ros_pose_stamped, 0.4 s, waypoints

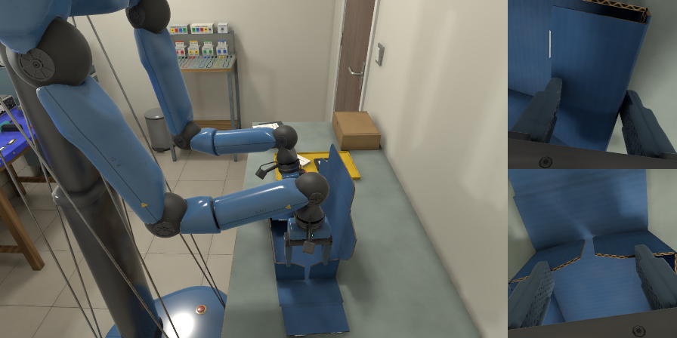R 502 -130 84, 0 0 -100, -99 -12 0, 83. L 475 89 74, 15 -22 -96, -10 97 -23, 60. Base. Camera 440 -715 745, -9 83 -55, 100 8 -3
right_pose: {position: {x: 0.5024, y: -0.1301, z: 0.0838}, orientation: {x: -0.747, y: 0.665, z: -0.001, w: 0.001}}
right_gripper: {position: 0.0827}
left_pose: {position: {x: 0.4752, y: 0.0890, z: 0.0738}, orientation: {x: -0.059, y: 0.989, z: -0.113, w: 0.069}}
left_gripper: {position: 0.0604}
base: {forward: 0.0000, left: 0.0000, turn_left: 0.000}

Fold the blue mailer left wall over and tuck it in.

right_pose: {position: {x: 0.5008, y: -0.1304, z: 0.0712}, orientation: {x: -0.747, y: 0.665, z: 0.006, w: -0.005}}
right_gripper: {position: 0.0842}
left_pose: {position: {x: 0.4780, y: 0.0901, z: 0.0711}, orientation: {x: -0.055, y: 0.990, z: -0.087, w: 0.092}}
left_gripper: {position: 0.0304}
